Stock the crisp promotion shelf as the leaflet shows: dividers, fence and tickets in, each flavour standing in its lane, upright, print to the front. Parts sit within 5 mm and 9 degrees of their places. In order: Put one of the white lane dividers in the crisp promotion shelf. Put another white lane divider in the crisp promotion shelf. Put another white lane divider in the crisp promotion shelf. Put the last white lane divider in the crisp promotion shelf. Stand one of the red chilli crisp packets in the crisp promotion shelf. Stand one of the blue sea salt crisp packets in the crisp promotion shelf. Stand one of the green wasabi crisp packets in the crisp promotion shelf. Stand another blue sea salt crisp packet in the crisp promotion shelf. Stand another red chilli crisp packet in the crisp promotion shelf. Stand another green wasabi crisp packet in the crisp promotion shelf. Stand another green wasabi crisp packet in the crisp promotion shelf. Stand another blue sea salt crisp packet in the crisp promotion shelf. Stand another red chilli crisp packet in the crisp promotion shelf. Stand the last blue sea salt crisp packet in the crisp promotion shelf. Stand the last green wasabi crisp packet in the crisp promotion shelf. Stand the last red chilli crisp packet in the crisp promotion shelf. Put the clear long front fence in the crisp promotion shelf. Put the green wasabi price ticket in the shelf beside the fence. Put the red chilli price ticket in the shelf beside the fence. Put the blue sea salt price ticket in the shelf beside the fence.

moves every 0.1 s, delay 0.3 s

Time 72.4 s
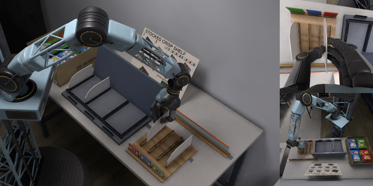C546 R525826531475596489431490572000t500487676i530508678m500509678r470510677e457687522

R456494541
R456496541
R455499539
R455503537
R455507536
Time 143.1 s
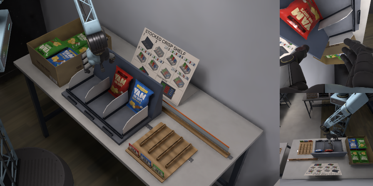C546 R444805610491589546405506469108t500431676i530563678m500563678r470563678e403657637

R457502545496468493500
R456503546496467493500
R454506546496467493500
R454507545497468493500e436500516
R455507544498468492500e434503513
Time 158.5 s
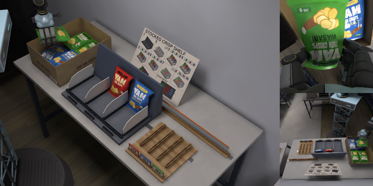C546 R365809673491599507533510406078t500447676i530548679m500548678r470547678e313643656

R534488480505530512500
R535489480505530512500
R536492479506530511500e552499491
R536494479506530511500e550503491
R535496479506530511500
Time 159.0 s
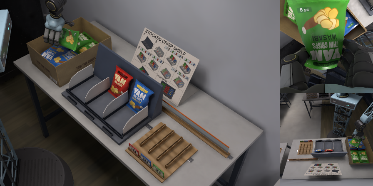C546 R382801664478594527473521406078t500447676i530548679m500548678r470547678e340635653

R535497480506530510500
R535498480507530510500
R534499480508530509500
R533501480508530509500e543512486
R532503482509530508500
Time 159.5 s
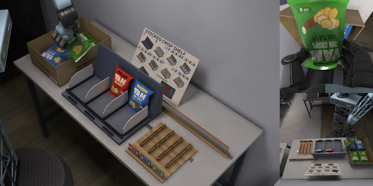C546 R400798654481586547426520435078t500447676i530548679m500548678r470547678e368635646

R532504483510530507500
R531506483511530507500
R530508483512530506500
R529511485513530505500
R527515487514529504500e536535486
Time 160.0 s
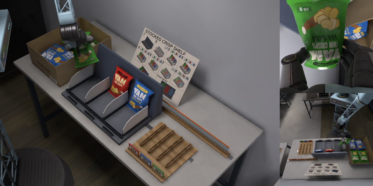C546 R420799643504573568401510495078t500447676i530548679m500548678r470547678e393642637

R526518488515528504500e535540486
R523521490515527502500
R520523493515525501500
R516525496512519500500
R513527499509514500500
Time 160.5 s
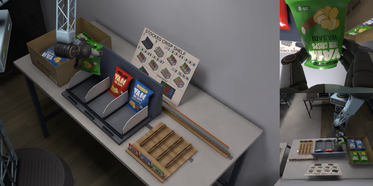C546 R437806636538556573413494549078t500447676i530548679m500548678r470547678e414658628

R510532504506508500500
R508536507503504500500
R506530506
R503521504
R501511502
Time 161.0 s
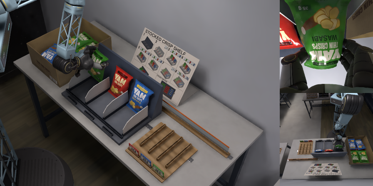C546 R445819634557544569430483569078t500447676i530548679m500548678r470547678e426681621

R500504501
hold
hold
R500500500
hold
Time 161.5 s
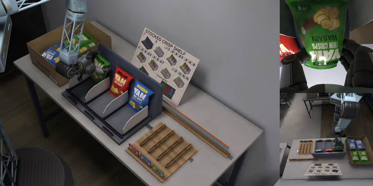C546 R447829636558543569431483570078t500447676i530548679m500548678r470547678e426691622

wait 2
R501505502500498499500
R502511504501496499500
R502513504501497499500
R502511502501498499500
R501507501
hold
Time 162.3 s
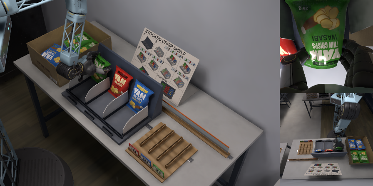C546 R447832638556543571428483568078t500447676i530548679m500548678r470547678e426694622

Rt500499500i500502500m500502500r500503500
R500500500t500495500i500508500m500508500r500508500
Rt500492500i500511500m500511500r500512500
Rt500492500i500510500m500510500
Rt500493500
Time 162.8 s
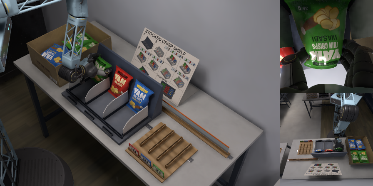C546 R448835638556542572427483566078t500447676i530548679m500548678r470548678e426698622

Ri500502500m500502500
Rt500496500
Rt500495499i500501499m500501499r500502500
R500499500t500493499i500503500m500503500r500503500
R500499499t500495499i500502500m500502500r500502500
